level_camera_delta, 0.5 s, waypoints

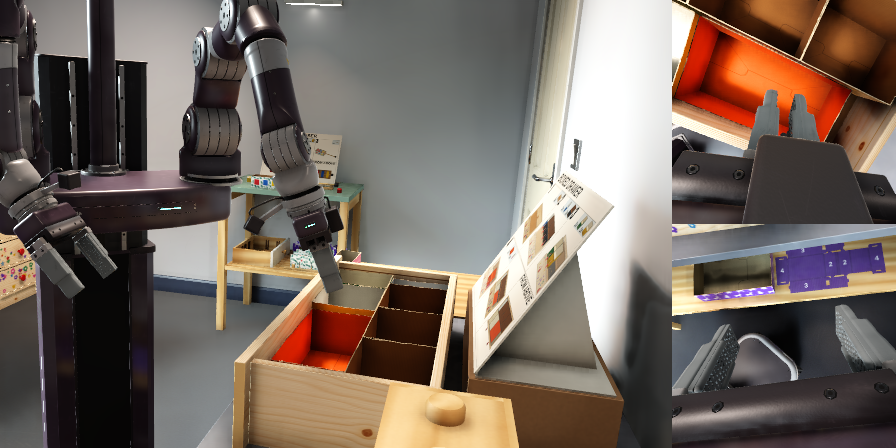R -369 307 926, 64 76 -8, -13 0 -99, 94. L 12 298 947, 37 93 0, 3 -1 -100, 14. Base. Camera 498, 1 21 98, 100 -6 0

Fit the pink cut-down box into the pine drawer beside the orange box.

R500500500500500500500 L531503692501444500500 B500500500
